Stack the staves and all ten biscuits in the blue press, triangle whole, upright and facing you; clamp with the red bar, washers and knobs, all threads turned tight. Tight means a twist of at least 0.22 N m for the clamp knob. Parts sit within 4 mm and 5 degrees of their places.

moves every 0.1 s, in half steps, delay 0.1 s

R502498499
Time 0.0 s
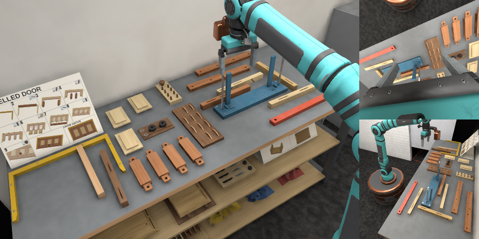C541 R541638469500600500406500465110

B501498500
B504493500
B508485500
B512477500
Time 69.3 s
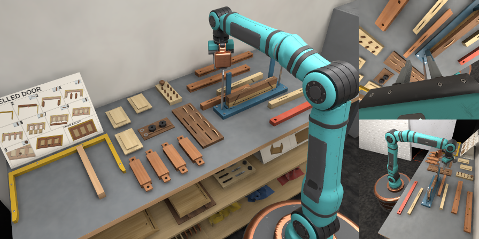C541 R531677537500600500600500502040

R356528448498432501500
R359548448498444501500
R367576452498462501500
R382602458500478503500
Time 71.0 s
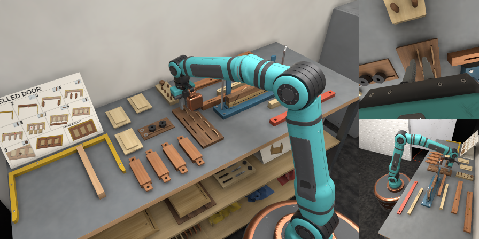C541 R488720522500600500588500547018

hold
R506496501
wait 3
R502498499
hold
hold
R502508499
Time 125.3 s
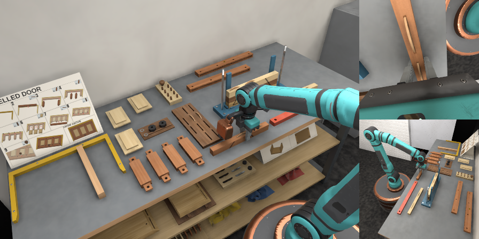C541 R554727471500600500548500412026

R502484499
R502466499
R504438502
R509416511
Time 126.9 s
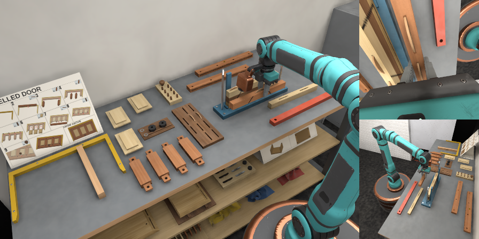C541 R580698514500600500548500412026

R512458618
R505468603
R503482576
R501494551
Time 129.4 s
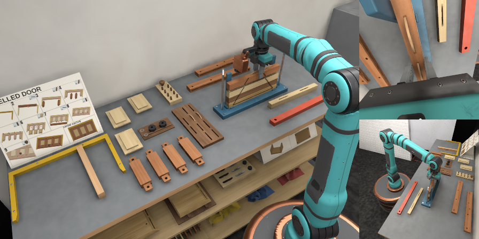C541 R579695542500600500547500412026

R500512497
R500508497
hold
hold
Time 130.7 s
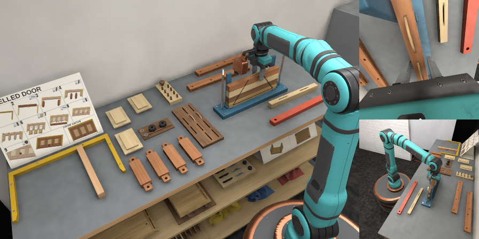C541 R579697541500600500547500412040

R489380499500504500500
R446400503500514500500
R395444509500528500500
R355490513500542500500
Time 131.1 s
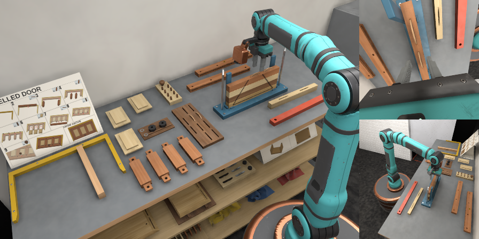C541 R577681542500600500545500411040

R335516514500552500500
R331526513500558500500
R333530511501564502500
R334534513501568502500
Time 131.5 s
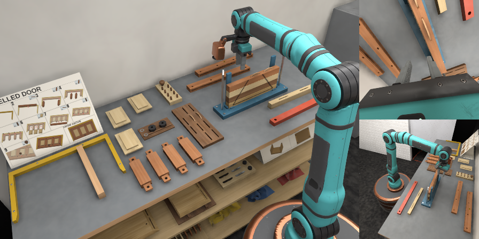C541 R554681544501600500522500402040

R338536512501572502500
R340538508501572502500
R342542501500574503478
R348552486500574503500
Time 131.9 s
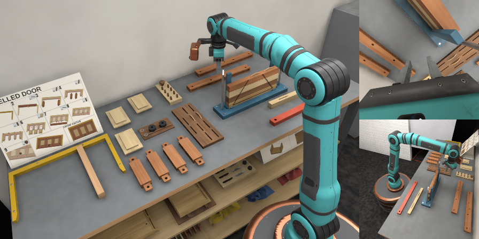C541 R529687546501600500485500401040

R357562468501574502500
R379576442501572502500
R406586414501570502500
R445594390501568502500
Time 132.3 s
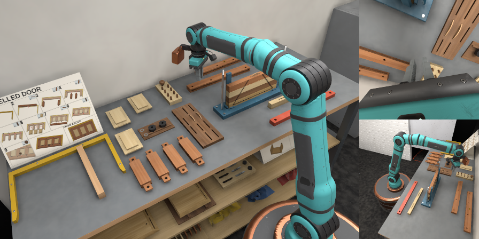C541 R506696543501600500448500414018

R478596373501564502500
R508590369501556502500
R526580375500548503500
R532562398498536501500
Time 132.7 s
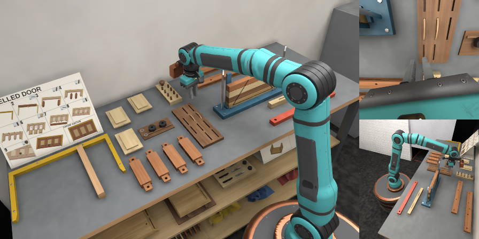C541 R500711525501600500422501438018

R527546423498524501500
R519526453
R511512475500506500500
hold
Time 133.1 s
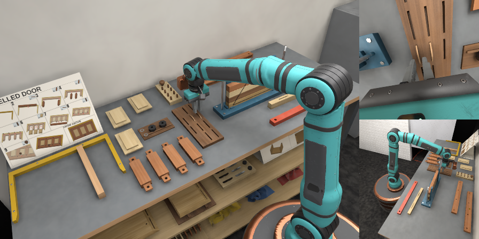C541 R504720511500600500413500451018

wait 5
R503496500
hold
hold
R504510499
R504520499
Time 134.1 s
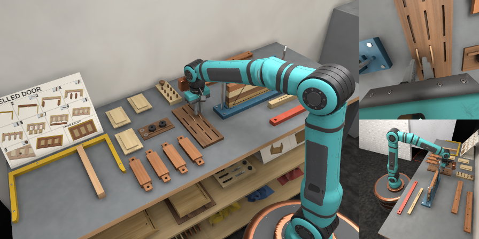C541 R504720510500600500412500452018

R503524500
R503518500
hold
R502502499
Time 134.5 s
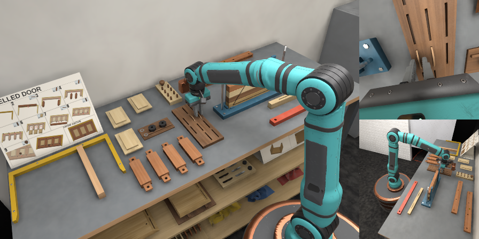C541 R504723510500600500412500452018

hold
R502498499500500500482
hold
hold
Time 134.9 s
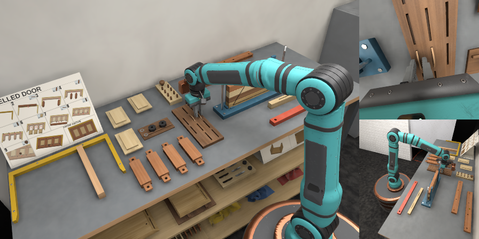C541 R504724510500600500412500452007

hold
R502496499
R502482499
R503468495
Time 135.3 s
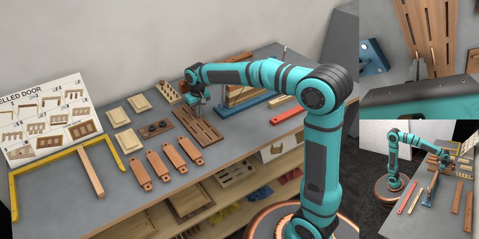C541 R504724510500600500412500452003

R513452471500504500500
R524446441500510500500
R537444410500518500500
R546444386500526500500
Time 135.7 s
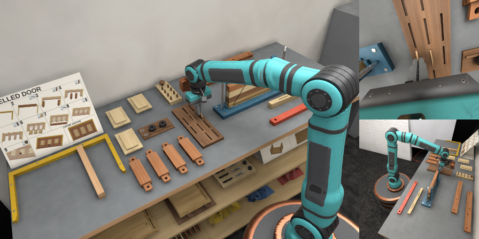C541 R506718506500600500411500455003

R553446376498532501500
R553448373498534501500
R554450374498536501500
R559454381499538498500
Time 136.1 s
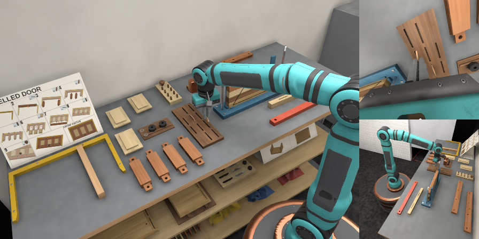C541 R514710487500600500405500470003

R573462400500540500500
R589470426500542500500
R607482466500544500500
R618490498499544498500
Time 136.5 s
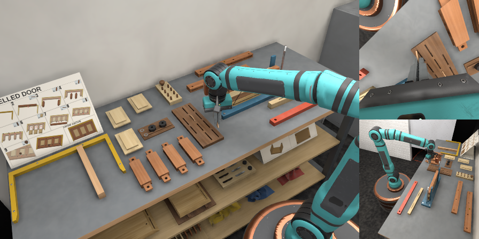C541 R525704472500600501400500491003

R624496522499544498500
R625498532499544498500
R624498537502546499500
R624498537502546499500
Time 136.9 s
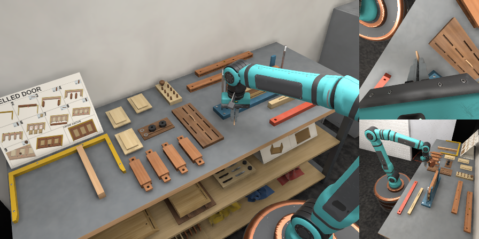C541 R544703475499600499401499516003

R624498540502546499500
R624498543500544497500
R620500548500544497500
R620504554500544497500
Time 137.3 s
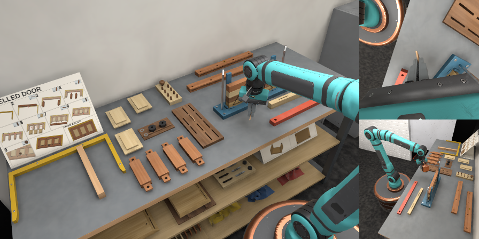C541 R563703481499600500408499539003

R618506561500544497500
R615510566500544497500
R611514577500544497500
R606518584502544499500
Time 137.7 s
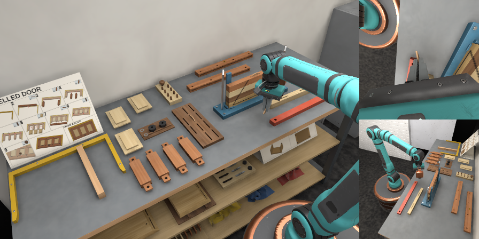C541 R580705490499600499420500560003

R602522592502542499500
R597524599502540499500
R592528608500538497500
R587532615500536497500
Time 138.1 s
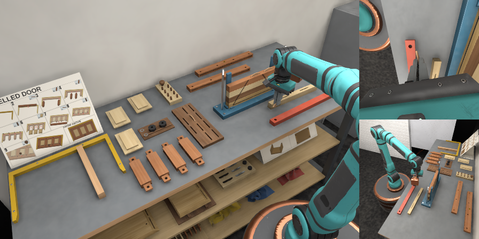C541 R596708505499600499436500577003

R580534618500532497500
R570536616502530499500
R555530600502522499500
R541524578502516499500
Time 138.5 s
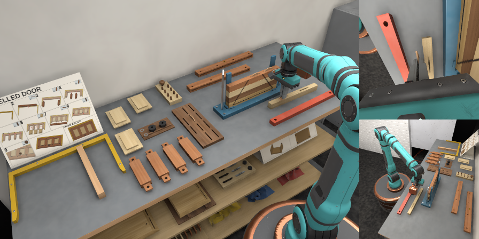C541 R607713522499600499450500587003

R524514548
R512506524
R505502509502502499500
hold
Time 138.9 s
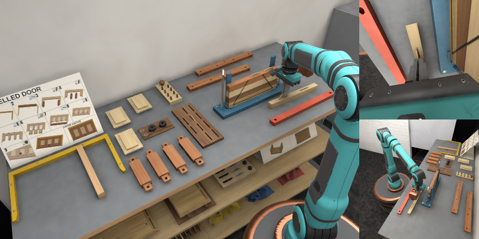C541 R611716530500600500455500589003

hold
R499498498
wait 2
R497498497
hold
R497498497
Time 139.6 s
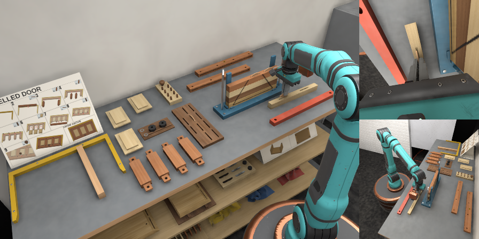C541 R611716531500600500455500589003

R497496497
hold
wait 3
R499506498
R499514498
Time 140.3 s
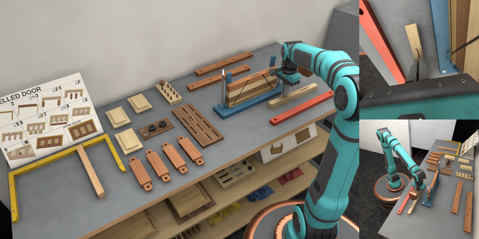C541 R611716530500600500455500589003

R499524498
R500526497
hold
R500510497
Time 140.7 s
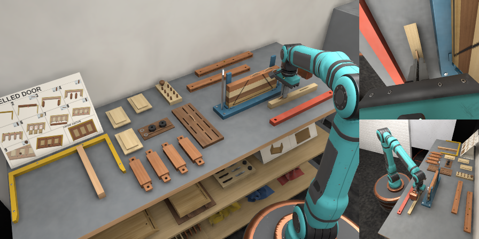C541 R611720530500600500455500589003

hold
hold
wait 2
R499498498500500500515
hold
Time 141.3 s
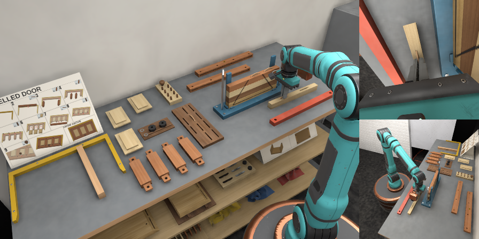C541 R611721530500600500455500589003

hold
hold
R500496497
R498484491500498500500
R491472479500496500500
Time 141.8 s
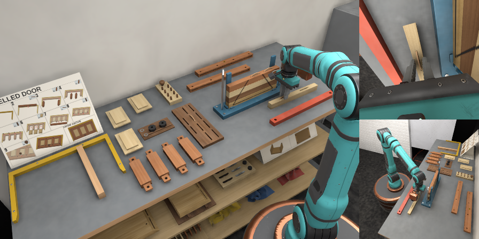C541 R611721530500600500455500589018

R474462444500486500500
R456458406500474500500
R442460374500460500500
R434462357500448500500
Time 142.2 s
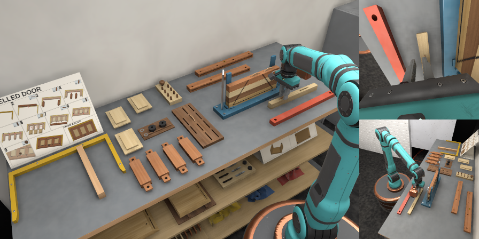C541 R607715522500600500448500585018

R430466353500440500500
R429470351500436500500
R427474353498432501500
R427478355498430501500
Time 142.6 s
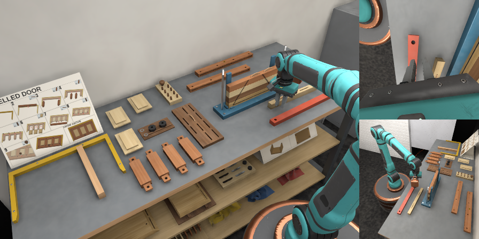C541 R596710499501600500424500565018

R425484357498426501500
R422492359498426501500
R418498363498426501500
R408502373498426501500
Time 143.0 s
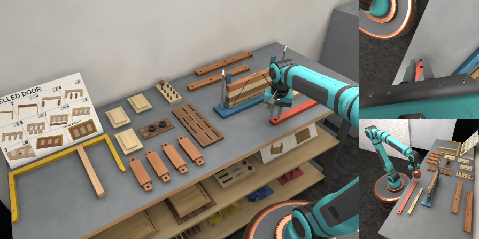C541 R584708477501600500405501531018

R392506398500428503500
R375508427500430503500
R359510471498432501500
R349508509498434501500
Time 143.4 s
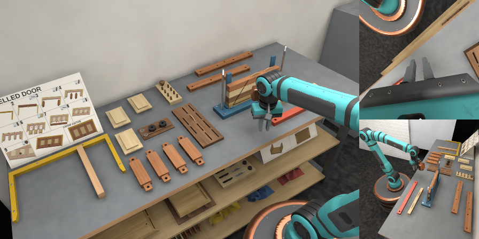C541 R568709462501600501400501493018

R345508545497438503500
R346508571497446503500
R351506590498458501500
R356506602500470503500
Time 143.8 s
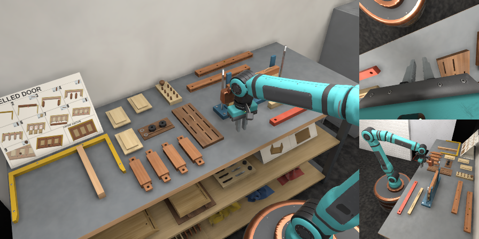C541 R545711468501600500408501462018

R358506607
R360508610500492503500
R360512610
R362516612
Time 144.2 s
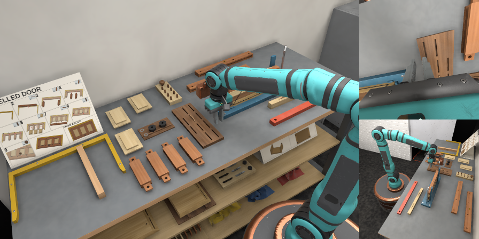C541 R523712485501600500412500452018

R369522606
R380530597
R406536575
R434538552
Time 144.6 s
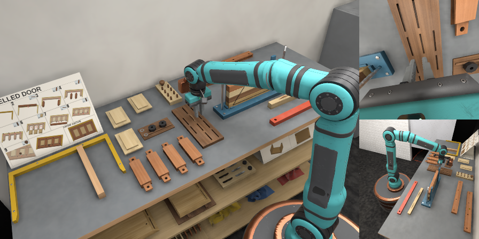C541 R503715501501600499412500452018

R463530531
hold
hold
hold
